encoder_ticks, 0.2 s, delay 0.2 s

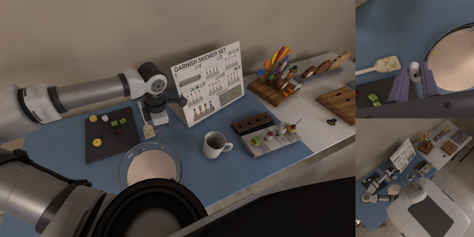R joints -56 107 83 137 73 83 12, 553 -80 153, 0 2 -100, -100 4 0, 20. Torso joints 684. Base. Head -22 52. Camera 240 -28 608, 57 -23 -79, -38 -93 0
1412,3266,2991,3603,2883,2995,2181,20,684,0,0,2048,1797,2640

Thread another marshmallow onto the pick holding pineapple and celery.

1653,3282,2974,3591,2855,2995,1951,18,682,0,0,2048,1797,2640
